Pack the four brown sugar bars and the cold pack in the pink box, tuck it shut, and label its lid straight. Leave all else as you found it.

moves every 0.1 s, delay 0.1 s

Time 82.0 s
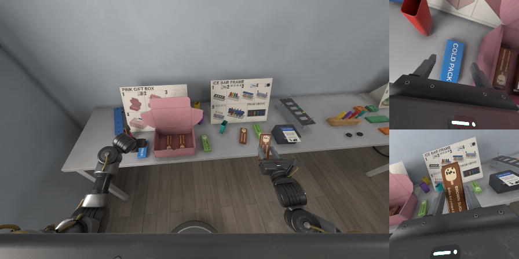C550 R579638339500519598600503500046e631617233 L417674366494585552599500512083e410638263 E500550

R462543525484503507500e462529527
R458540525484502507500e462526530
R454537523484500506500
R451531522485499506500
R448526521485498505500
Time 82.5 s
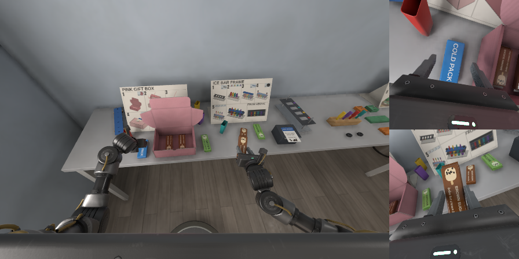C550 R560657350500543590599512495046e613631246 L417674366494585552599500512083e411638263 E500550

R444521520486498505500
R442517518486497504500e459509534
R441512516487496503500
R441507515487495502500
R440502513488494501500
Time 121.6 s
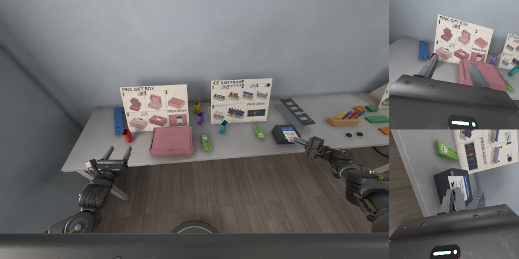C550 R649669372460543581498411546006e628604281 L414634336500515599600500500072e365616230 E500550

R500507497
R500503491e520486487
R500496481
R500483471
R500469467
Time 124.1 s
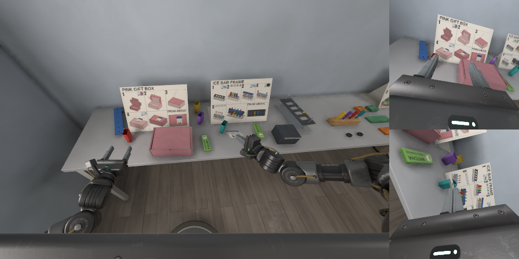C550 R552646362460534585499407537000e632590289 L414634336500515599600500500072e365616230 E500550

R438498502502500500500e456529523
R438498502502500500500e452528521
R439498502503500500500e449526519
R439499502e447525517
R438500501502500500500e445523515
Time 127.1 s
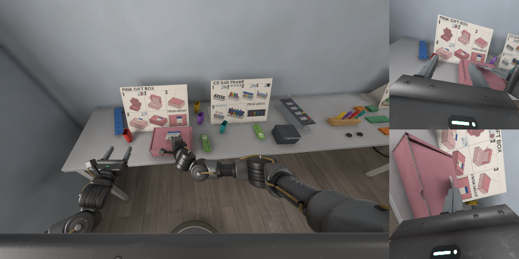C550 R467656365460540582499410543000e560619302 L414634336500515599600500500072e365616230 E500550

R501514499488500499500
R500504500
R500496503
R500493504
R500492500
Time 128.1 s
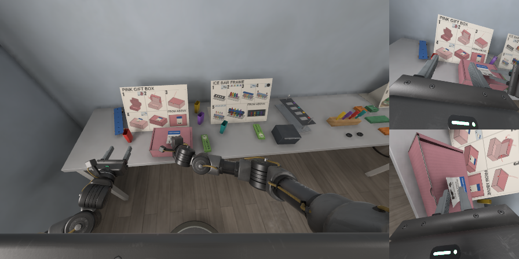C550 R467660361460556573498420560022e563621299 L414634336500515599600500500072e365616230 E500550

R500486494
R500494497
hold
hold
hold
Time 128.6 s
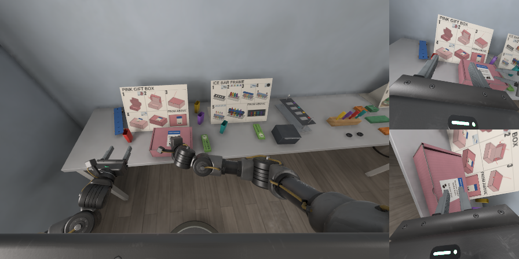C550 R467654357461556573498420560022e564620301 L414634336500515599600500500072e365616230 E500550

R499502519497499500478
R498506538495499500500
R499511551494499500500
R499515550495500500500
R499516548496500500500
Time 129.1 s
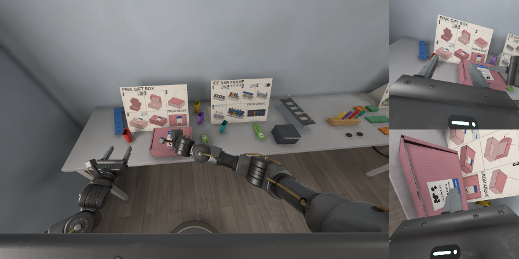C550 R466657371460560569497424565000e560620301 L414634336500515599600500500072e365616230 E500550

R498517542
R499519528
R500519514
R501513504
R500504499
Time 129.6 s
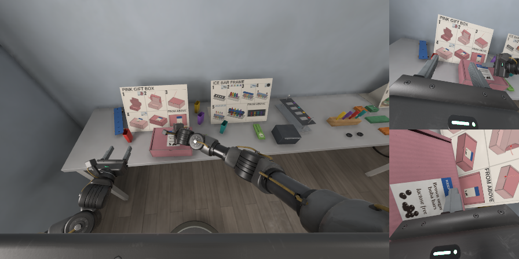C550 R466666386460562567497426567000e550615304 L414634336500515599600500500072e365616230 E500550

R501494491
R501488482
R501490475
R501498473
R501508480
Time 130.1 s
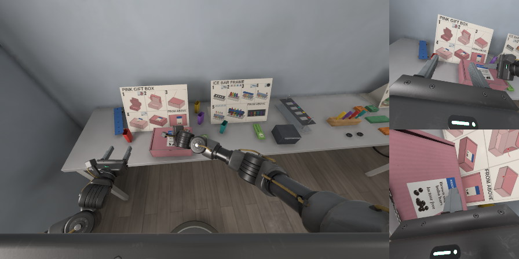C550 R466663379460562568497426567000e554617303 L414634336500515599600500500072e365616230 E500550

R501512491
R500511499
R499505499
R500494491
R500488482
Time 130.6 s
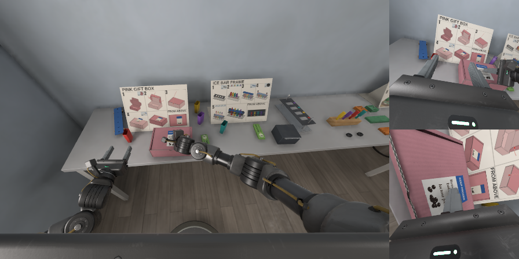C550 R466667375460562568498425567000e555620300 L414634336500515599600500500072e365616230 E500550

R501489475
R501497474
R502508481
R500513491
R500511499
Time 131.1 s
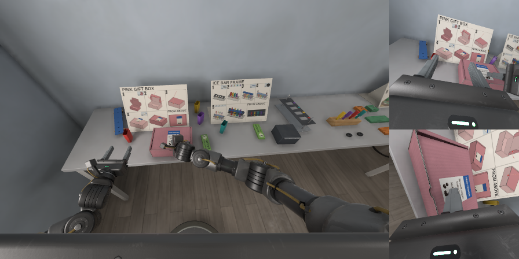C550 R467665365460562568497425567000e560623298 L414634336500515599600500500072e365616231 E500550

R500503500e501498502
R500484499
R501469496501500500540
R505460487503500500540
R510463476505500500540
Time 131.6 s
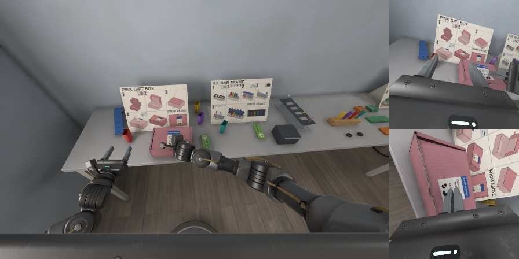C550 R467660364460561568497425566011e561622298 L414634336500515599600500500072e365616230 E500550

R513468467507500500540
R515471463508500501532
R515475464508500501500
R514480469507500500500
R509489481505500500500
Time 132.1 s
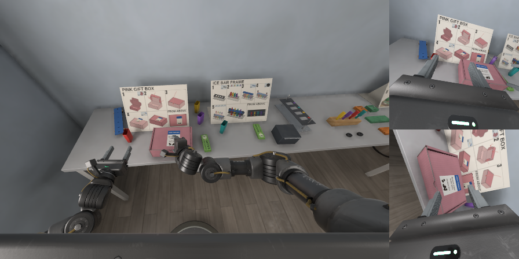C550 R473645348459553575498418557064e571616304 L414634336500515599600500500072e365616231 E500550

R504496492
hold
hold
R501500500
hold
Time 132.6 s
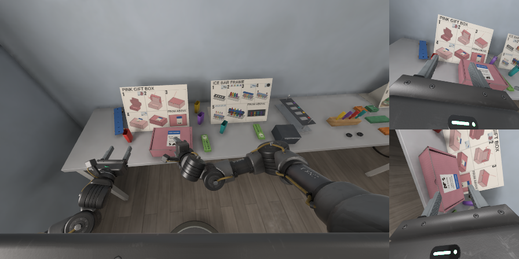C550 R475643345459550576498416554064e570609310 L414634336500515599600500500072e365616230 E500550

hold
hold
R501500500
hold
hold
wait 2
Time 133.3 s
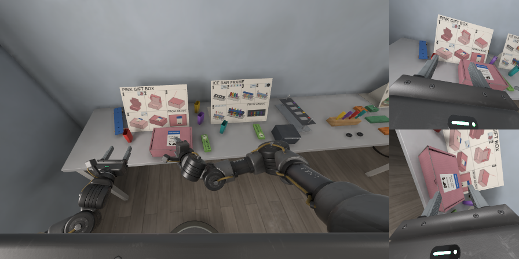C550 R475643345459550576498416554064e570609310 L414634336500515599600500500072e365616230 E500550

hold
hold
hold
hold
hold
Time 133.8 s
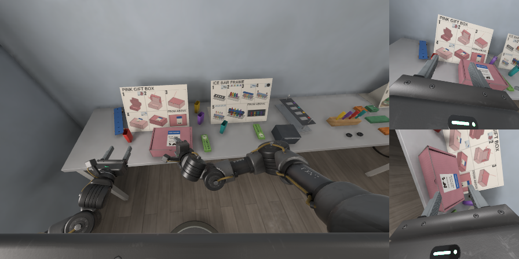C550 R475643345459550576498416554064e570609310 L414634336500515599600500500072e365616230 E500550

hold
hold
hold
hold
hold
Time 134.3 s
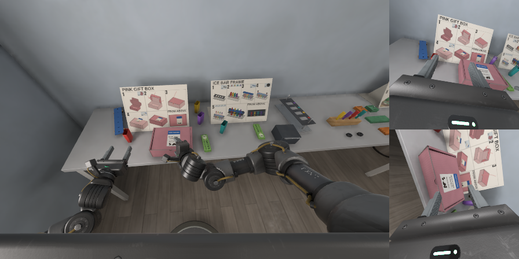C550 R475643345459550576498416554064e570609310 L414634336500515599600500500072e365616230 E500550

done
